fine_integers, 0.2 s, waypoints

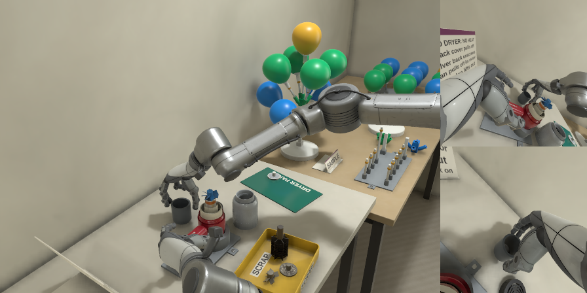R 827 31 59, 0 -1 -100, 97 26 0, 69, tips 12 8 134, 26 93 136, 7 93 135, -11 43 71. L 646 187 152, 32 -88 -34, -94 -34 0, 55, tips 11 -2 134, 16 -100 135, 6 -47 80, -11 -44 71. Base. Camera 158 702 735, 54 -70 -46, -80 -59 -4
82726,3104,5900,19135,24889,-91,6906,1162,809,13397,2564,9344,13560,698,9327,13527,-1065,4320,7100,64644,18730,15152,17539,-12333,12263,5493,1071,-246,13389,1640,-9983,13540,648,-4734,7965,-1075,-4357,7136,0,0,0

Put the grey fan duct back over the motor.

82758,3058,5494,19138,24880,2,6960,1145,723,13398,2562,9360,13560,696,9342,13530,-1068,4360,7095,64650,18722,15142,17534,-12334,12268,5513,1073,-206,13393,1635,-10010,13545,626,-4746,7889,-1073,-4365,7057,0,5,0
